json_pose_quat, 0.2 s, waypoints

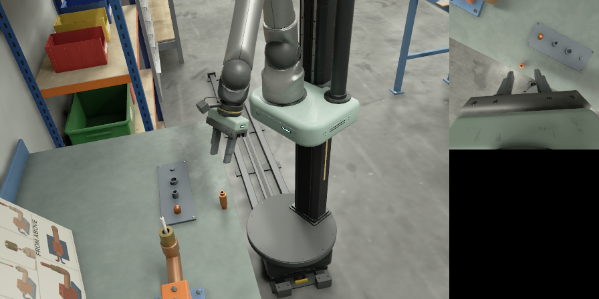R 444 170 1036, 36 2 -93, 5 -100 0, 44. Base. Camera 909 881 1731, -44 -65 -62, -78 62 -10
{"arm": {"position": [0.444, 0.170, 1.036], "rotation": [0.004, -0.983, -0.025, -0.183], "gripper": 0.044}, "base": [0.000, 0.000, 0.000]}

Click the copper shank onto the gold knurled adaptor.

{"arm": {"position": [0.433, 0.166, 1.011], "rotation": [0.017, -0.975, -0.094, -0.199]}}
